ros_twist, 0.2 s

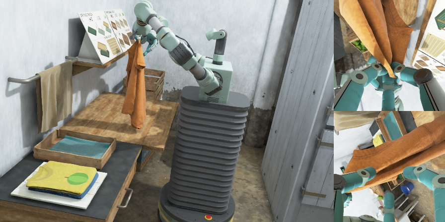R 460 141 1276, 24 74 -63, -80 -21 -56, 48, tips 0 -32 147, 28 16 146, -28 16 146. L 466 230 1344, 16 -68 -72, 97 22 0, 0, tips 0 9 148, 5 -5 148, -5 -5 148. Base. Camera 106 1920 1593, 9 -93 -35, -98 -14 11

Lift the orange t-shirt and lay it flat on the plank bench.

right_twist: {linear: {x: -0.021, y: -0.061, z: -0.013}, angular: {x: 0.18, y: 0.07, z: 0.02}}
right_gripper: {position: 0.048}
right_thumb: {thumb_x: 0.000, thumb_y: 0.000, thumb_z: 0.000}
right_index: {index_x: 0.000, index_y: 0.000, index_z: 0.000}
right_middle: {middle_x: 0.000, middle_y: 0.000, middle_z: 0.000}
left_twist: {linear: {x: 0.000, y: 0.000, z: 0.000}, angular: {x: 0.00, y: 0.00, z: 0.00}}
left_gripper: {position: 0.042}
left_thumb: {thumb_x: 0.000, thumb_y: 0.000, thumb_z: 0.000}
left_index: {index_x: 0.000, index_y: 0.000, index_z: 0.000}
left_middle: {middle_x: 0.000, middle_y: 0.000, middle_z: 0.000}
cmd_vel: {linear: {x: 0.000, y: 0.000}, angular: {z: 0.00}}
